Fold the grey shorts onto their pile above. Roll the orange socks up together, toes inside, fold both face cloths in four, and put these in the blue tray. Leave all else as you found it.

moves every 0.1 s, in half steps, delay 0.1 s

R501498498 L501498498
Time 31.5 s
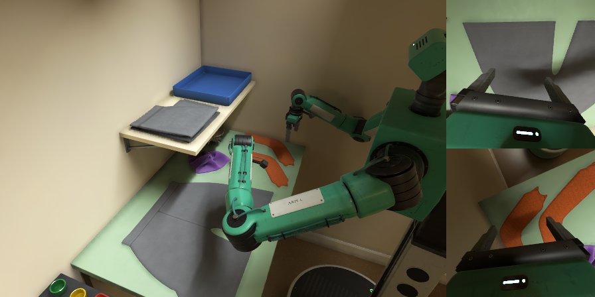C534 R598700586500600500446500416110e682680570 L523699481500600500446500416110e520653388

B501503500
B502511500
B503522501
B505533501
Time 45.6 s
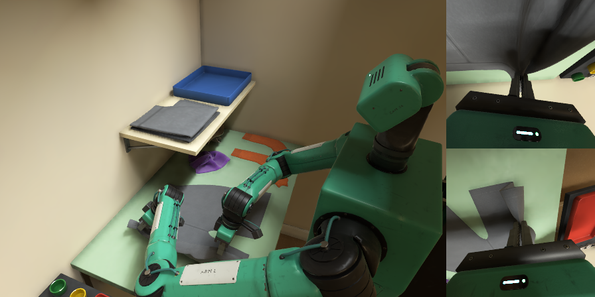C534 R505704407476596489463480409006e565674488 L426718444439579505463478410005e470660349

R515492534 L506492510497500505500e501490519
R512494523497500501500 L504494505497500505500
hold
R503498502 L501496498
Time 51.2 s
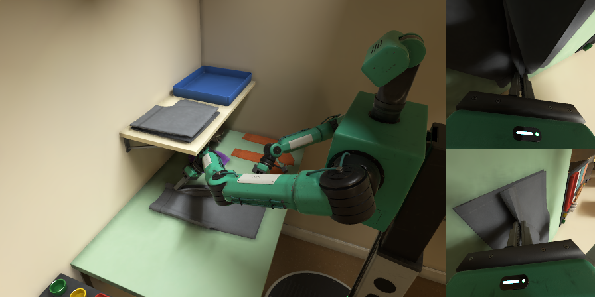C534 R540722496456564437476424440006e649673566 L451725506430565471472437427005e508658434

R503508502495500501500 L501502498
L500498496500500500500
L500498496
hold
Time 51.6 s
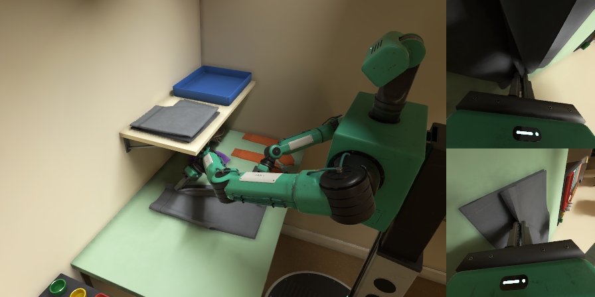C534 R540724497455561434477421443006e651673565 L451725506430564470472435429005e510658437

hold
R501500498500500500525 L501498498500500500525
hold
hold
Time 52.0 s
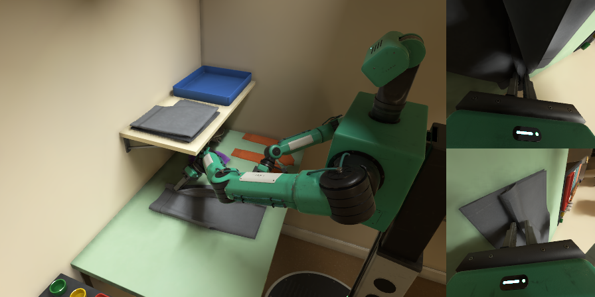C534 R540725497455561434477421443028e651673565 L451725506430564469472435429021e510658437

hold
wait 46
R501498498
R505496503 L505496503
R507496511 L507496511
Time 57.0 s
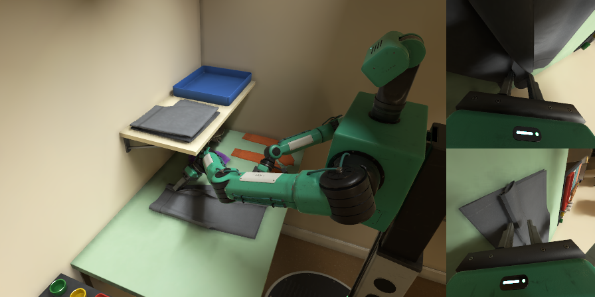C534 R540725497455561434477421443031e651673565 L451725506430564469472435429030e511658437

R511496520503500499500 L511494520504500500500
R512496528505500499500 L514494524507502500500
R513496530505500499500 L514494524510502499500
R514498531506500497500 L513494521510502499500
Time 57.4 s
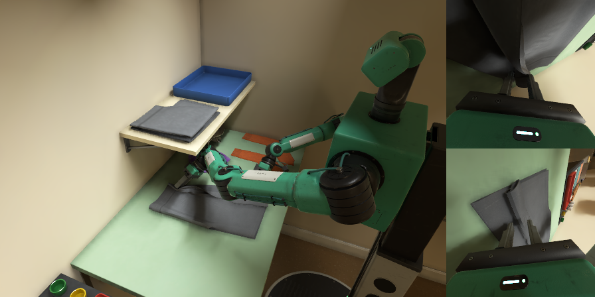C534 R542724502456562435477422441031e653671567 L453725510430565471472437428030e513658441

R515498530506500497500 L514492520512502500500
R513496530509500496500 L515492518513502498500
R509492528512500495500 L515488513514502496500e490492494
R504486525515500495500 L518484508514502496500
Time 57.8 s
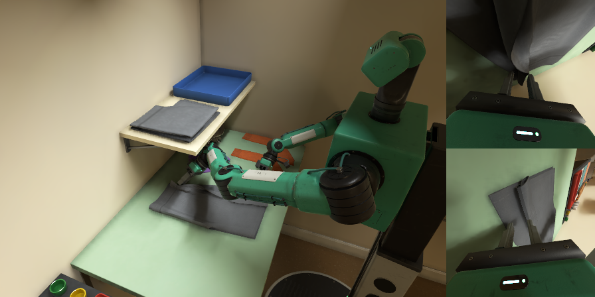C534 R545724509457566439475426438031e656667569 L456724515430568478470444423030e513657441

R499478522517500494500 L521480503514500496500
R495474520517500494500 L525480501514500496500
R493472519515500495500 L526478499514500496500
R493472517513500494500 L524478495512500495500
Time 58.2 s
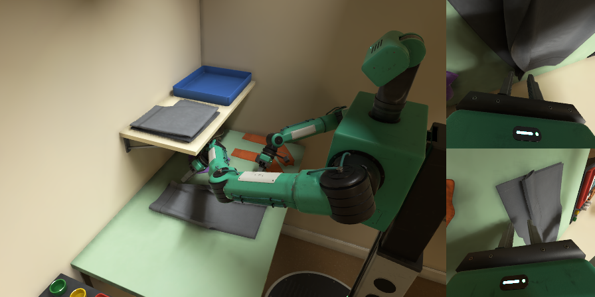C534 R545720515460575447472435429031e654663572 L460720517432572485468452418030e508657436

R493476512509500496500 L519482495508500498500
R494484506506500497500 L514486496505500499500
R497492501
R498496499 L502496497
